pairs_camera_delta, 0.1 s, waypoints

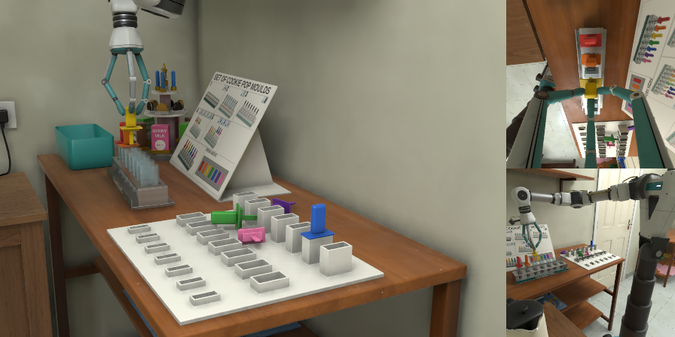R -305 -145 1487, 5 100 5, 99 -4 -16, 17, tips 0 -19 199, 18 10 199, -5 4 195. Base. Camera 419, 0 -97 -25

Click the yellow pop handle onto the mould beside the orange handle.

position x=+1 y=+2 z=+2 rotation rx=+0.6 ry=-0.2 rz=-0.1 grip=-15 thumb thumb_x=+0 thumb_y=+10 thumb_z=-3 index index_x=-11 index_y=-13 index_z=-4 middle middle_x=+0 middle_y=-1 middle_z=+0 | base forward=+0 left=+0 turn_left=+0.0
